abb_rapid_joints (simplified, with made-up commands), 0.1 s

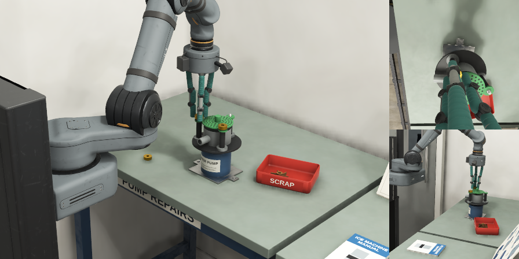R joints 31 -52 30 92 -18 68 -137, 557 58 179, -1 1 -100, 67 75 0, 24. Torso joints 819. Base. Camera -686 -1116 912, 66 63 -42, 70 -72 2
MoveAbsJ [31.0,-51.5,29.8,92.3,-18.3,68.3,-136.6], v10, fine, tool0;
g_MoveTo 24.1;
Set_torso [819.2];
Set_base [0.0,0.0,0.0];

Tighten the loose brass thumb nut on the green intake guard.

MoveAbsJ [29.3,-49.5,29.1,93.5,-18.2,67.5,-106.8], v80, fine, tool0;
g_MoveTo 16.5;
Set_base [0.0,0.1,0.0];
